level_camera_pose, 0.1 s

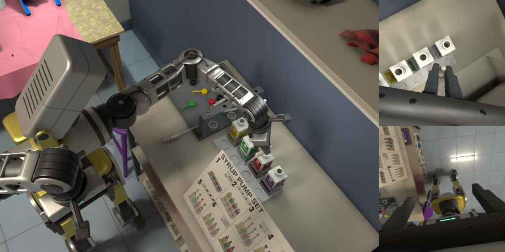R -191 716 233, 0 100 0, -79 0 -62, 110. L 313 1032 571, 38 92 -13, -22 -5 -97, 12. Base. Camera 1302, 3 84 54, 100 -4 0
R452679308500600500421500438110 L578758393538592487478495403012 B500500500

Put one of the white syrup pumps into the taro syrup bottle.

L588748388557580483475498403000
